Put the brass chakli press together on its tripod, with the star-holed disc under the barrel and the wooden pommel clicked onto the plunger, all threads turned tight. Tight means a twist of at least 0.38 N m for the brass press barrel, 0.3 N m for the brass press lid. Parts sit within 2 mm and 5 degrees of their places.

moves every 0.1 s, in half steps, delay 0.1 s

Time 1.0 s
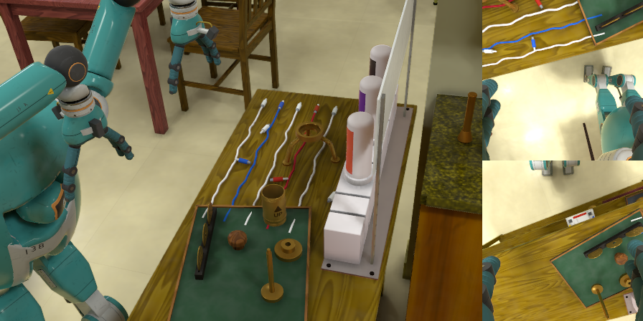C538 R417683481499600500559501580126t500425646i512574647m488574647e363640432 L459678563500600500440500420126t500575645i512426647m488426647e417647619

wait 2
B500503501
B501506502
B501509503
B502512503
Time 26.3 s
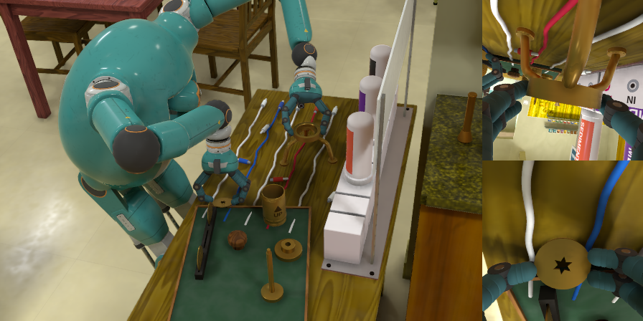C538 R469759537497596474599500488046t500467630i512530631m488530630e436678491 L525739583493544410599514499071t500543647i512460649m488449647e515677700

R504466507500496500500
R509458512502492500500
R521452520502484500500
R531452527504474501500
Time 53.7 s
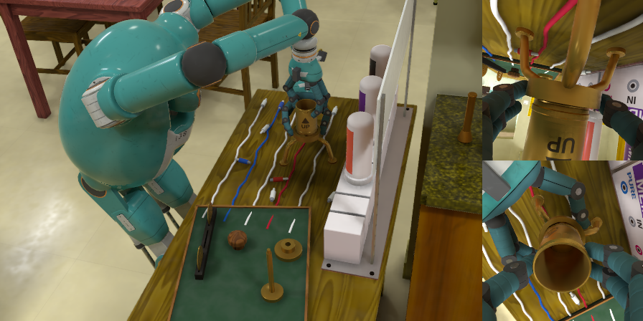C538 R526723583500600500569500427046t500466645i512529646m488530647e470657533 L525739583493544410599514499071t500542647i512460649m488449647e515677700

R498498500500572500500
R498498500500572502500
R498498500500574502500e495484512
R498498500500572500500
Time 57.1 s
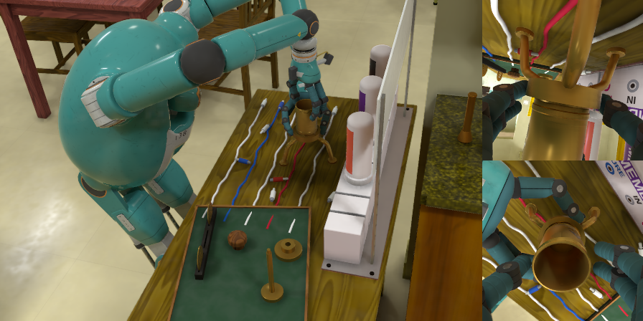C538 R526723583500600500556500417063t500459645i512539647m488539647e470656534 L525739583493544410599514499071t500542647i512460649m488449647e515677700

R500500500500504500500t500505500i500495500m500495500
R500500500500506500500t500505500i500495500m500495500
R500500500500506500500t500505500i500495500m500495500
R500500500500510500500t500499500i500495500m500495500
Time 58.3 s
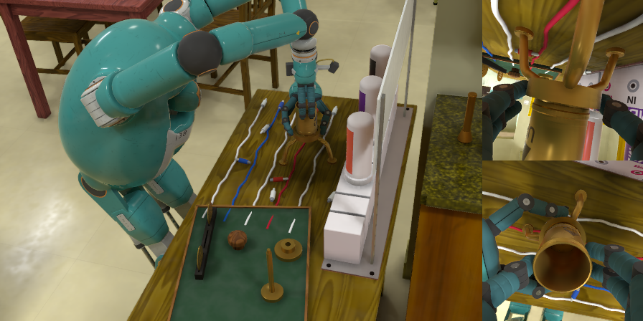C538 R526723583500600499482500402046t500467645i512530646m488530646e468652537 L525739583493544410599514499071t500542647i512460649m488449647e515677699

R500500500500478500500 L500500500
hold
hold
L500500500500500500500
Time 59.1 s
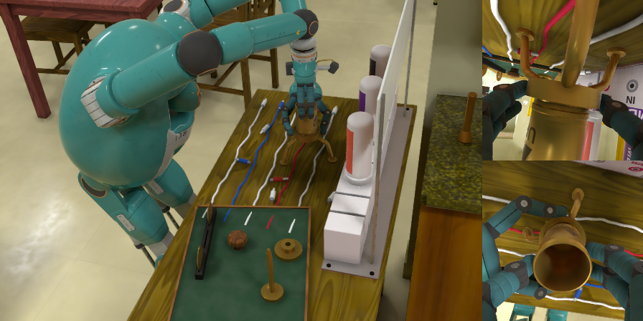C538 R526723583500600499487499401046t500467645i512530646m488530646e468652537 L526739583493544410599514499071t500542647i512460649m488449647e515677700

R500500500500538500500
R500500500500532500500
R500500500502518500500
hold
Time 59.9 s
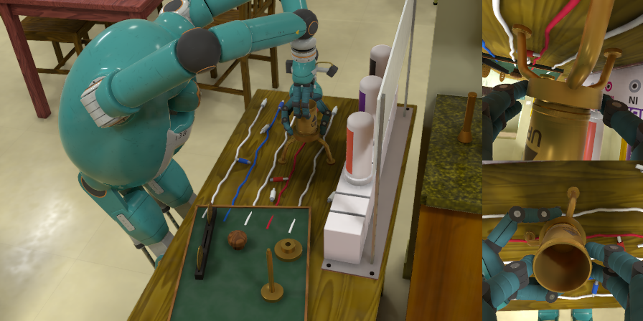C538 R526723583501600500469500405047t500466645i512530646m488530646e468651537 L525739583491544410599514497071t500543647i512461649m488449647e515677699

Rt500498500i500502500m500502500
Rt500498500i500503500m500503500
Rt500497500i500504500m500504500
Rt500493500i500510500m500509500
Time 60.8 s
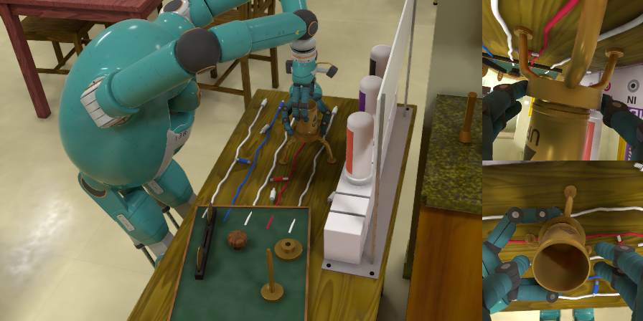C538 R526723583501600500467500406066t500457645i512540646m488540647e468651537 L525739583493544410599514499071t500543647i512460649m488449647e515677699

Re511524485
Re513536476
Re515540478
Re516544480
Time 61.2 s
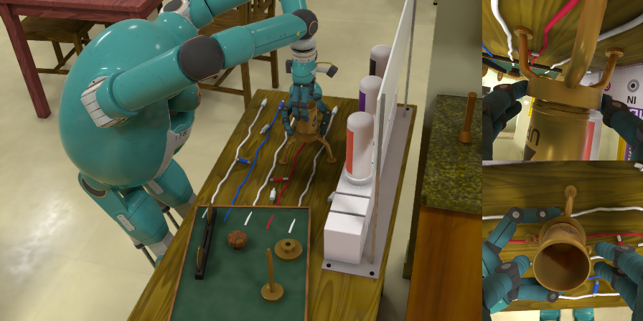C538 R526723583501600500467500406066t500457645i512541646m488540647e470658533 L525739583493544410599514499071t500543647i512460649m488449647e515677699

R500498498e515540484
R500484498e511522495
R500462498500498500500
R495440487497494497500
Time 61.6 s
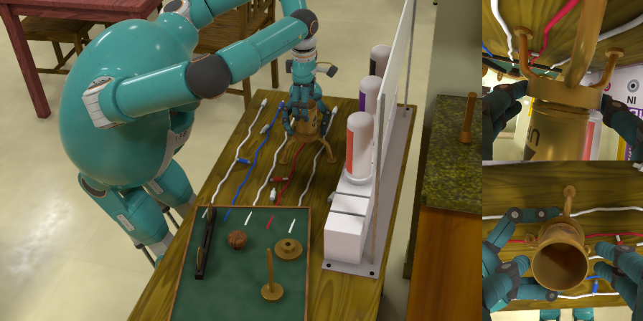C538 R526720583501600500467500405066t500457645i512541646m488540647e472662531 L525739583493544410599514499071t500543647i512460649m488449647e515677700

R486426466495492489500
R475444438495490479500
R466484411491490471500
R461508398490490465500e410494398
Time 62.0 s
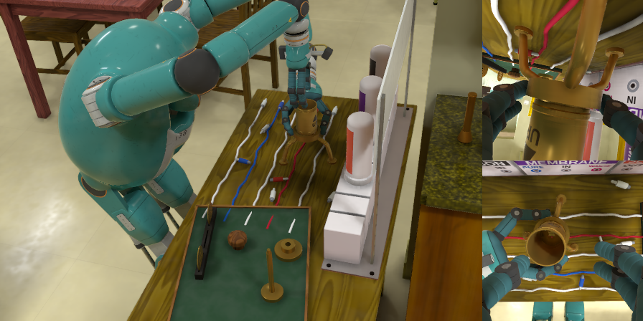C538 R522708573512599496473500404066t500457645i512541646m488540647e461657519 L525739583493544410599514499071t500543647i512460649m488449647e515677699

R460516394492492465500e400504401
R460518394492492465500e390518403
R461522396492492465500e386530412
R460522394493492465500e377536425
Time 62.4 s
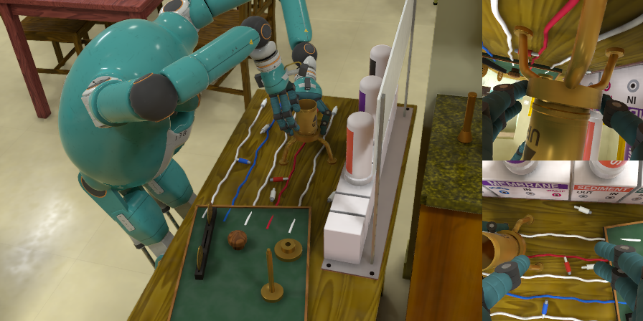C538 R514712550539592492480500402066t500457645i512541646m488540647e437660498 L525739583493544410599514499071t500543647i512460649m488449647e515677700

R461520396494492466500
R460522394494492466500
R460520392493492465500
R460520394495492464500
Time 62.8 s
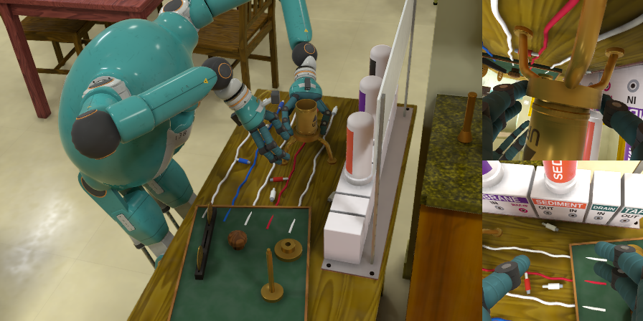C538 R506716527562578491486500401066t500457645i512541646m488540647e406670487 L525739583493544410599514499071t500543647i512460649m488449647e515677700

R461520396495492464500
R461522396495492464500
R462522394495492464500e380522531
R462520394497492464500
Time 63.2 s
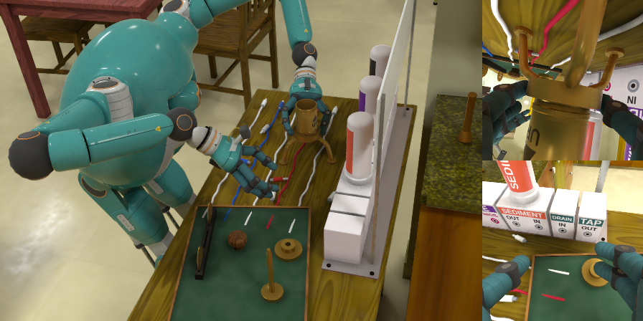C538 R498720505581558494493500400066t500457645i512541646m488540647e376677491 L525739583493544410599514499071t500543647i512460649m488449647e515677699

R462520396499492463500
R464520402500492465500
R468516409498494467500
R471514412499494469500
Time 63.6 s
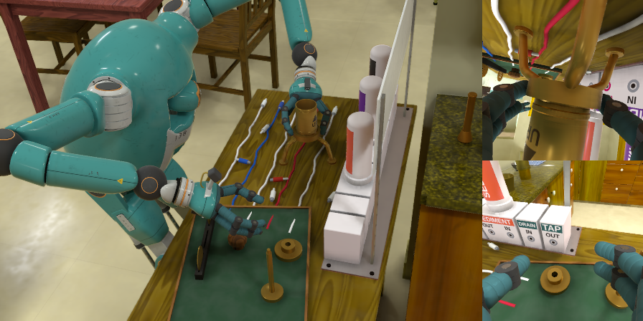C538 R490724483594535498498500400066t500457645i512541646m488540647e368674496 L525739583493544410599514499071t500543647i512460649m488449647e515677699

R471518406500492467500
R477520413501492469500
R490516434500494475500
R503510462500496484500
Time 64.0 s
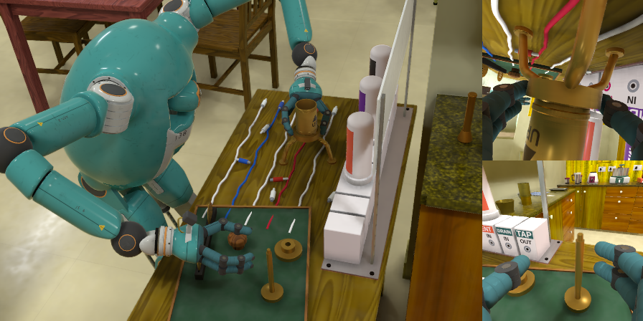C538 R485728464599514503503499400066t500457645i512541646m488540647e375676491 L525739583493544410599514499071t500543647i512460649m488449647e515677700

R506504484
hold
hold
hold
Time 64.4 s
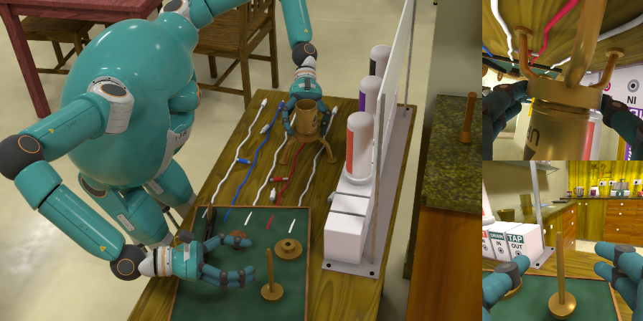C538 R486729461600509504504499400066t500457645i512541646m488540647e378677490 L525739583493544410599514499071t500543647i512460649m488449647e515677699

hold
R513506503t500503500i500497500m500497500
R528512506502500500500t500511500i500489500m500489500
R536512506t500512500i500488500m500488500
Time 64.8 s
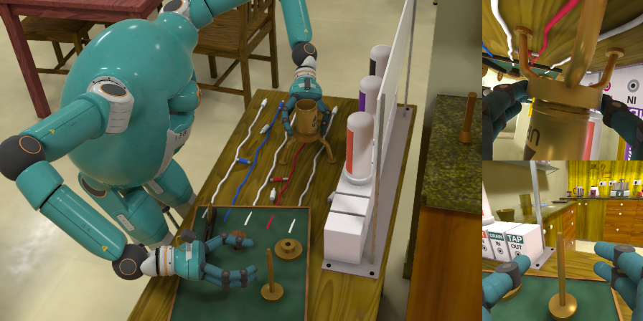C538 R490730462600509504504500400054t500464645i512535647m488534647e380678489 L525739583493544410599514499071t500543647i512460649m488449647e515677699

R538508505t500512500i500488500m500488500
R532504503500502500500t500511500i500489500m500489500
R523502501t500508499i500494499m500493499
R513500501t500502500i500498500m500497500
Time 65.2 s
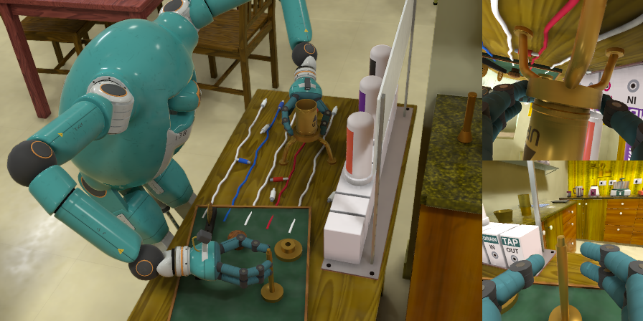C538 R496731462600509504504500400030t500476645i512523646m488523646e385680487 L525739583493544410599514499071t500543647i512460649m488449647e515677699

Rt500505499i500496499m500496499
Rt500515496i500488497m500488497
Rt500502500i500498500m500498500
Rt500499502i500500501m500500501
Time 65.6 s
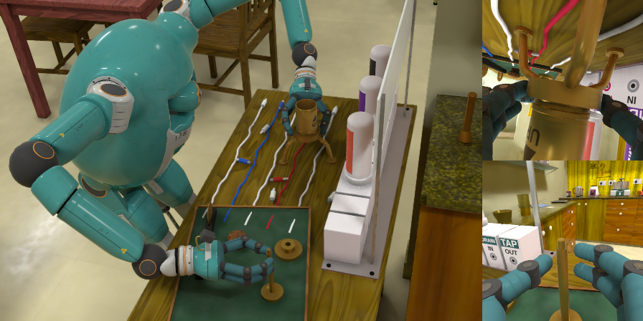C538 R496731462600509504504500400015t500484643i512517645m488516645e385680487 L525739583493544410599514499071t500543647i512460649m488449647e515677699

R498502499t500499503i500499502m500499502
hold
Rt500505500i500496500m500495500
R498500500t500506500i500495500m500494500
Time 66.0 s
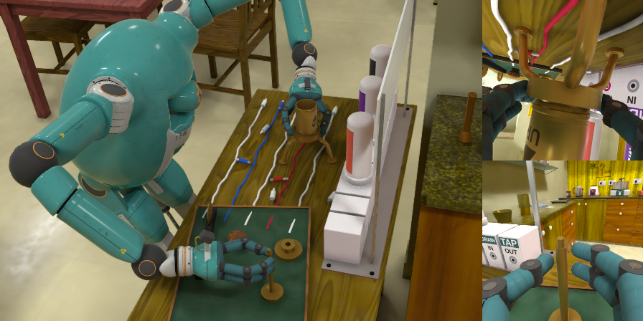C538 R496731462600509504504500400015t500484646i512516647m488515647e385680487 L525739583493544410599514499071t500543647i512460649m488449647e515677699

Rt500506500i500495500m500495500
Rt500501500i500495500m500495500
Ri500495500m500499500
Rt500510496i500494498m500493497
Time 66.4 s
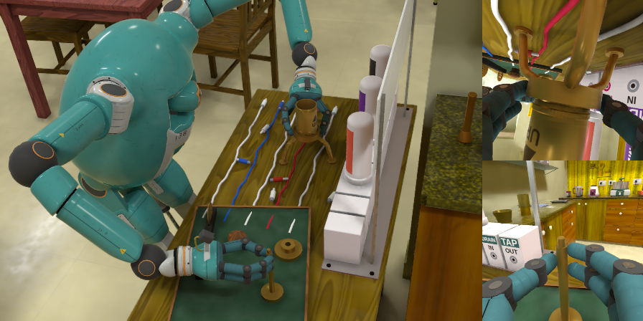C538 R495731462600509504504500400009t500485646i512512647m488512647e385680487 L525739583493544410599514499071t500543647i512460649m488449647e515677699

Rt500520491i500489495m500487494
Rt500526486i500484491m500482491
Rt500524487
Ri500483492
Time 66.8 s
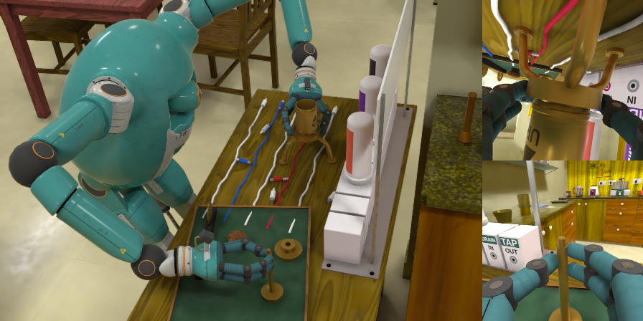C538 R495731462600509504504500400005t500489645i512511646m488511647e385680487 L525739583493544410599514499071t500543647i512460649m488449647e515677699

Rm500482492
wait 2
R500498500
R503484503500498500500
R505468513
R511456538500492498500
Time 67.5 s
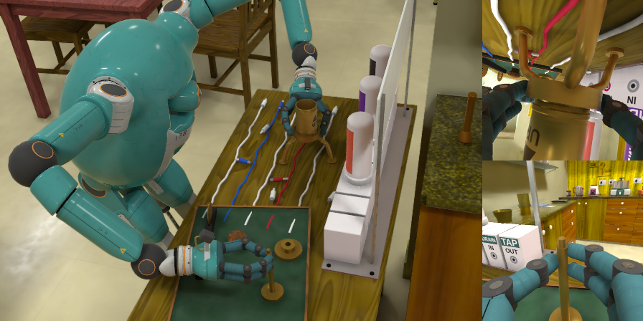C538 R496728463600509504504500400005t500489645i512511646m488511647e383679488 L525739583493544410599514499071t500543647i512460649m488449647e515677700

R517454564500486500500
R522458583500482500500
R523462593500480500500
R524464599500478500500
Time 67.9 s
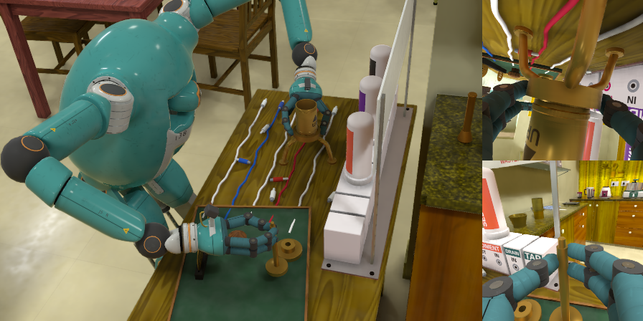C538 R500721478599509515515500401005t500489645i512511646m488511647e380677489 L525739583493544410599514499071t500543647i512460649m488449647e515677699

R524464597500478498500
R524466599500476498500
R524466599500476500500
R526466599500478500500
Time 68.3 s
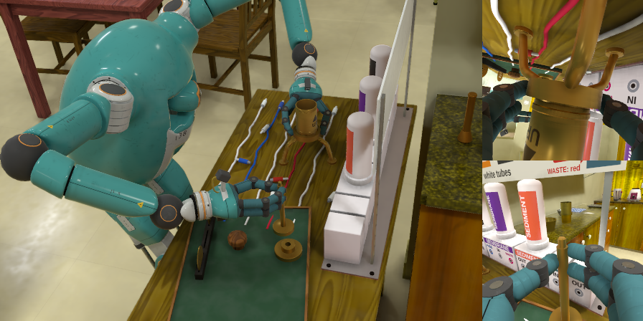C538 R505713499595509531531500405005t500489645i512511646m488511647e382676489 L525739583493544410599514499071t500543647i512460649m488449647e515677699

R526464599500478500500
R524464599500478500500
R524464599500478500500
R526464599500478500500
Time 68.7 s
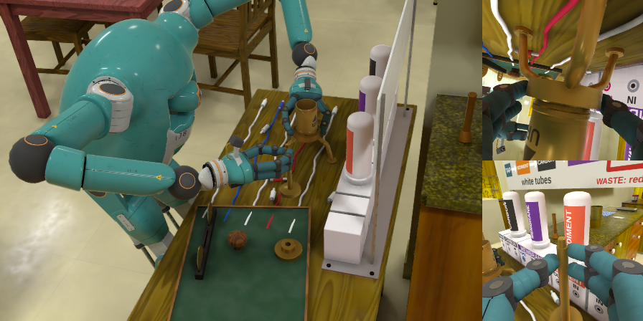C538 R510705521588509546546500411005t500489645i512511646m488511647e389677487 L525739583493544410599514499071t500543647i512460649m488449647e515677699

R526464599500478500500
R524464599502478500500e561492496
R524466597501478498500e563486497
R527462604500478498500e576488500
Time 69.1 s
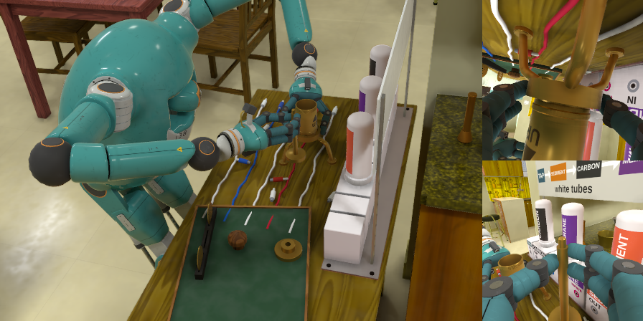C538 R515698542580509559559500420005t500489645i512511646m488511647e401676485 L525739583493544410599514499071t500543647i512460649m488449647e515677699

R527464603500478500500t500522488m500481491
R526464599500478500500
R523466595500480500500
R522468591500480500500
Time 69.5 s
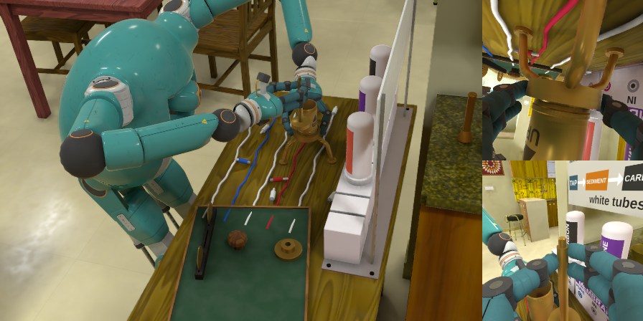C538 R521691565569509572572500431005t500489645i512511646m488511647e418673487 L525739583493544410599514499071t500543647i512460649m488449647e515677699

R522474581500482500500
R517488560500488500500
R509500537500492500500
R504502516
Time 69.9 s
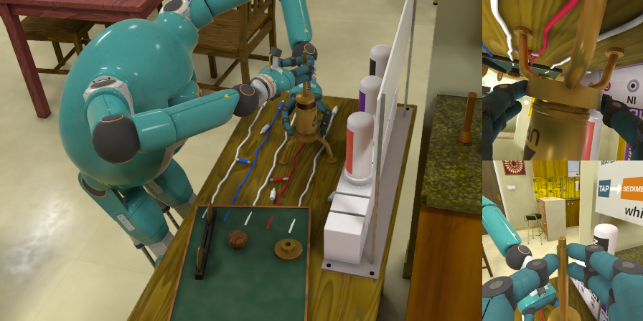C538 R525687581560509579580500439005t500489645i512511646m488511647e430671491 L526739583493544410599514499071t500542647i512460649m488449647e515677699

hold
hold
hold
R498502500
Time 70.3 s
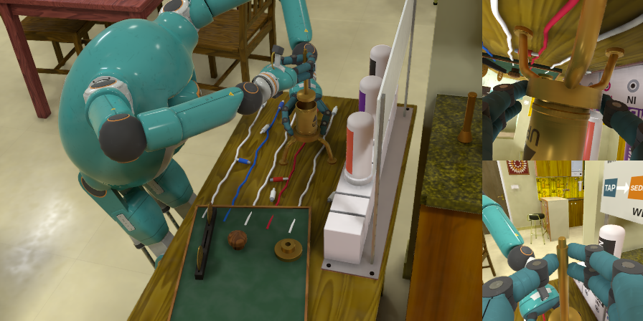C538 R525687582559509580580500440005t500489645i512511646m488511647e431671491 L525739583493544410599514499071t500542647i512460649m488449647e515677699

R498506500500500498500
R498508500
R498508500
R498508500498500499500
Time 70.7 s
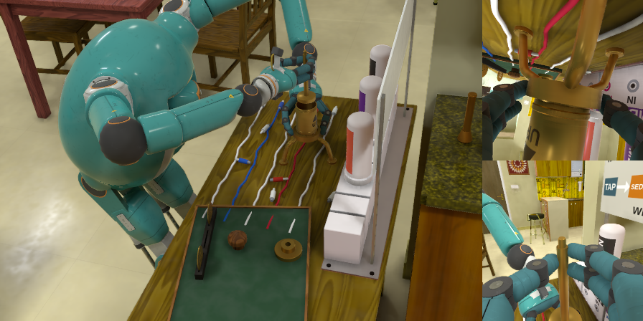C538 R525689582560509580580499440005t500489645i512511646m488511647e431673490 L525739583493544410599514499071t500542647i512460649m488449647e515677699

R498508500
R496508501
R498508500
R500508500
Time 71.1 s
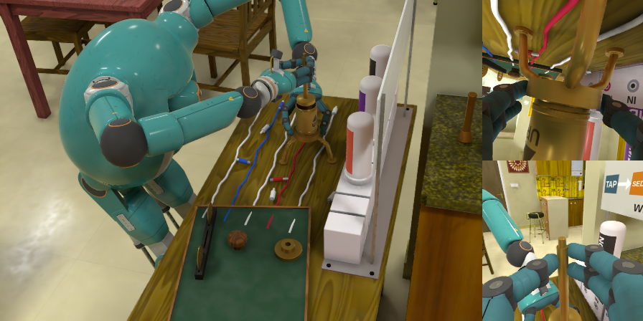C538 R524691582560509580580498440005t500489645i512511646m488511647e431674490 L525739583493544410599514499071t500543647i512460649m488449647e515677699

R500508500
R500508500
R500508500
R500508500
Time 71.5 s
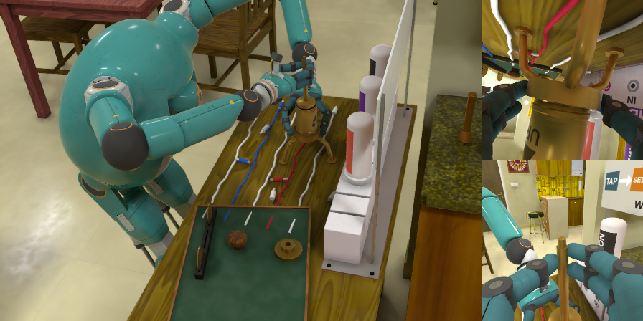C538 R524693582560509580580498440005t500489645i512511646m488511647e431676489 L525739583493544410599514499071t500542647i512460649m488449647e515677699

R498508500
R498506500
hold
hold
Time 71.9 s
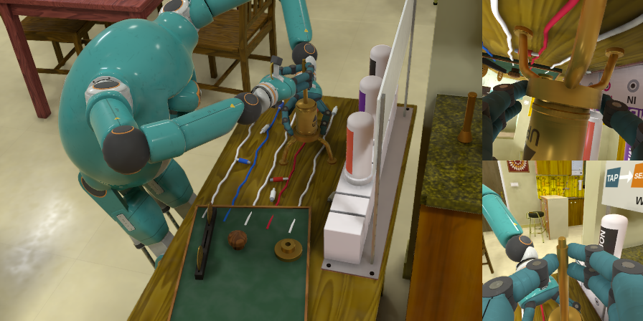C538 R524694582560509580580498440005t500489645i512511646m488511647e432677489 L525739583493544410599514499071t500542647i512460649m488449647e515677699

hold
R500514500
R500532500
R500544500498500500500
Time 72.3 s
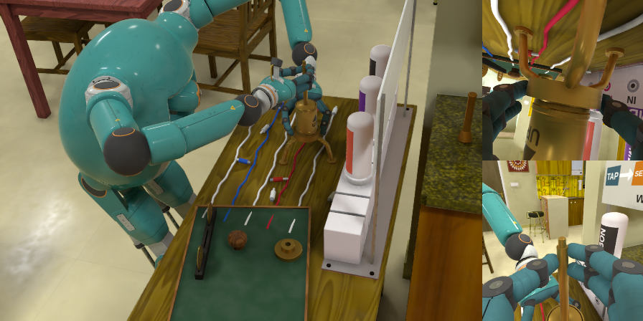C538 R524698582560509580580498440005t500489645i512511646m488511647e432680489 L525739583493544410599514499071t500542647i512460649m488449647e515677699

R500546500t500522489i500482491
R500548500
R500550500
R500542500
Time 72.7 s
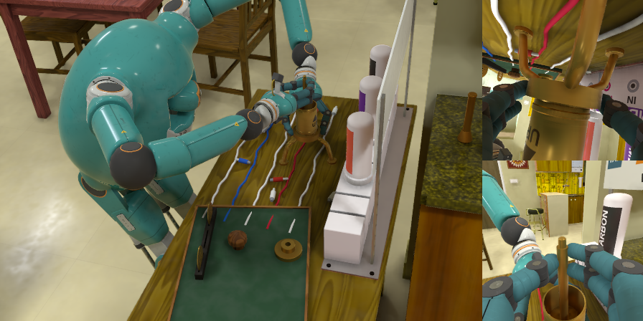C538 R524708582560510580580498440005t500489645i512511646m488511647e433688487 L525739583493544410599514499071t500542647i512460649m488449647e515677699

R500534500
R500524500
R500516500
hold
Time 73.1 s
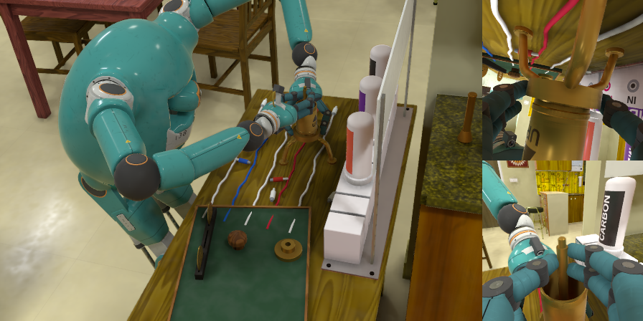C538 R524714582560510580580498440005t500489645i512511646m488511647e434693487 L525739583493544410599514499071t500542647i512460649m488449647e515677699

hold
hold
R500502500
R500504500
R500506500
